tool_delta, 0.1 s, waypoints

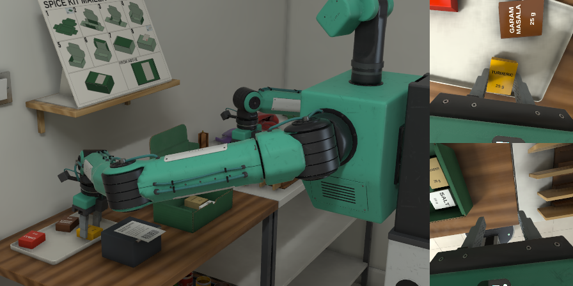R 106 710 1955, 1 100 0, 54 -1 84, 60. L -342 808 1669, -12 99 8, 48 -1 87, 43. Base. Camera 1652, 0 31 95, 100 -1 0

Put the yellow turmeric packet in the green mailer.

R500500501 L502500485500500499488 B500500500
